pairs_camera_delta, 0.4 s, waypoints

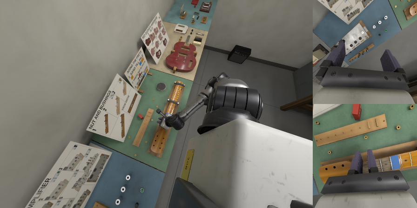R 29 125 800, -52 10 85, 44 -82 37, 16. L -261 477 174, -18 17 97, 93 -29 22, 94. Base. Head -69 66. Camera 890, 0 -41 -91

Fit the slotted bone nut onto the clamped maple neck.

R: position x=+99 y=+57 z=+27 rotation rx=-1.4 ry=+0.6 rz=-3.4 | L: position x=+0 y=+0 z=+0 | base forward=+0 left=+0 turn_left=+0.0 | head pan=+0.1 tilt=+0.0
